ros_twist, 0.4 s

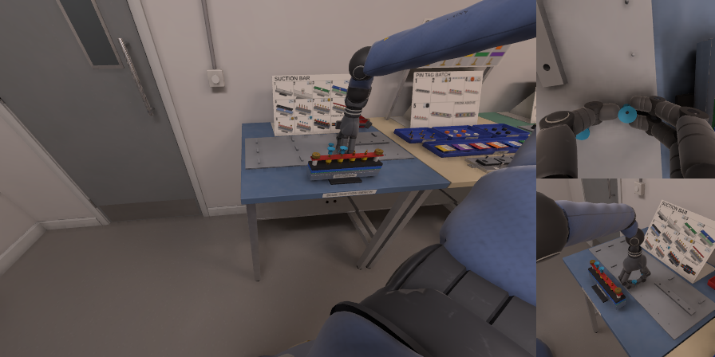R 591 -655 3, 0 0 -100, -83 56 0, 13, tips 0 -20 159, 15 16 160, -15 15 160. Base. Camera 129 -48 428, 69 -36 -63, -47 -88 0

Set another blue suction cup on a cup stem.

twist: {linear: {x: 0.000, y: 0.000, z: 0.000}, angular: {x: 0.00, y: 0.00, z: 0.00}}
gripper: {position: 0.000}
thumb: {thumb_x: 0.000, thumb_y: 0.012, thumb_z: 0.001}
index: {index_x: 0.000, index_y: -0.015, index_z: 0.000}
middle: {middle_x: 0.000, middle_y: -0.015, middle_z: 0.000}
cmd_vel: {linear: {x: 0.000, y: 0.000}, angular: {z: 0.000}}
